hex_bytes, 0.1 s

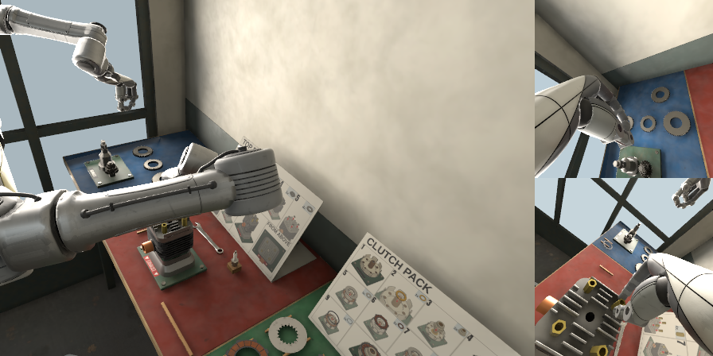R -197 713 839, 0 100 0, -62 0 78, 3, tips 16 37 135, 17 64 136, 7 49 68, -12 47 60. L -417 588 1164, 0 100 0, -40 0 -91, 0, tips 19 -44 122, 20 -57 124, 7 -47 74, -11 -45 65. Base. Camera 1757, 6 58 82, 99 -11 0

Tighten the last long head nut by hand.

7FA801806806801623F88800800800800810804800800800800800800800800800800800800FFF800800800800800800800800800800800800800800800
